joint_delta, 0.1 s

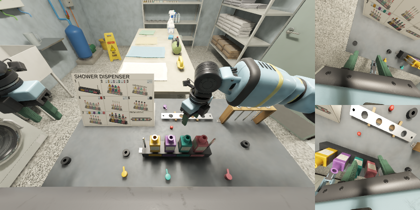R joints 112 38 -87 113 89 -92 42, 445 -144 952, 0 0 -100, 56 -83 0, 60. L joints 127 76 -84 124 -77 102 -122, 382 357 1055, 1 -1 -100, 15 -99 1, 52. Torso joints 426. Base. Head 0 48. Camera 183 0 1333, 67 0 -74, 0 -100 0

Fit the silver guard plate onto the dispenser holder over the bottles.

R480486469398469535209500 L498500499500499499499500 T501 B500500500
